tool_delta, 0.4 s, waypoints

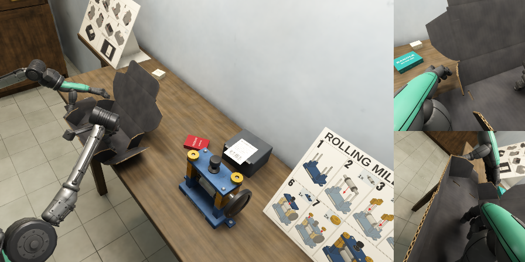R -245 723 679, 13 99 7, -46 0 89, 54, tips 13 -1 125, 14 93 125, 6 44 73, -10 41 64, -21 39 58. L -347 717 824, 34 87 -37, -80 6 -59, 96, tips 15 36 106, 21 -130 107, 4 -130 108, -13 -130 105, -31 -125 83. Base. Camera 1559, 5 69 72, 100 -7 0

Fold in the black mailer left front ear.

R501497518501502500501t502501500i501500500m500500500r500500500l500500500 L487484497485526518500t500500500i500500500m500500500r500500500l500500500 B500500500
